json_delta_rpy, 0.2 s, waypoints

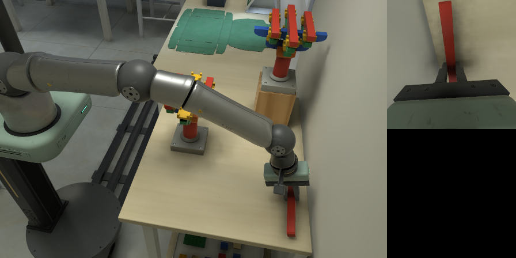R 838 -51 774, 34 -1 -94, -94 3 -34, 19. Base. Camera 658 -592 1524, -14 70 -70, 98 20 1

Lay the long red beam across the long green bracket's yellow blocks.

{"arm": {"position": {"x": -2.4, "y": 1.6, "z": 26.0}, "rotation": {"roll": 0.0, "pitch": 0.1, "yaw": 0.0}, "grip": 0.00}, "base": {"forward": 0.0, "left": 0.1, "turn_left": 0.0}}
